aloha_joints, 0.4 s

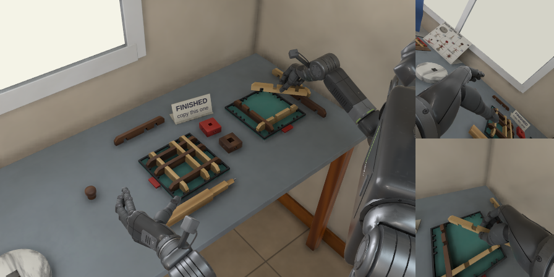R joints -6 28 41 98 21 -66 52, 364 -621 108, 46 16 -87, 27 -96 -3, 7, tips 14 37 125, 21 59 124, 4 59 124, -10 40 66, -21 39 60. L joints 6 25 -10 117 -132 34 -120, 491 120 278, 35 -91 -22, -93 -33 -13, 96, tips 15 12 123, 21 -106 124, 4 -106 125, -13 -107 122, -28 -104 102. Torso joints 367. Base. Camera 151 652 1057, 26 -67 -69, -93 -38 2
[0.112, 0.444, -0.167, 2.048, -2.303, 0.586, -2.103, 1.00, 0.015, 0.012, 0.123, 0.021, -0.106, 0.124, 0.004, -0.106, 0.125, -0.013, -0.107, 0.122, -0.028, -0.104, 0.102, -0.108, 0.491, 0.717, 1.716, 0.366, -1.158, 0.910, 0.07, 0.014, 0.037, 0.125, 0.021, 0.059, 0.124, 0.004, 0.059, 0.124, -0.010, 0.040, 0.066, -0.021, 0.039, 0.060, 0.367, 0.000, 0.000, 0.000]

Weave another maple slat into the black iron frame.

[0.113, 0.443, -0.167, 2.048, -2.303, 0.586, -2.103, 1.00, 0.015, 0.012, 0.123, 0.021, -0.106, 0.124, 0.004, -0.106, 0.125, -0.013, -0.107, 0.122, -0.028, -0.104, 0.102, -0.090, 0.710, 0.630, 1.425, 0.933, -1.062, 0.344, 0.00, 0.014, 0.052, 0.120, 0.021, 0.052, 0.121, 0.005, 0.054, 0.121, -0.010, 0.040, 0.066, -0.021, 0.039, 0.060, 0.367, 0.000, 0.000, 0.000]
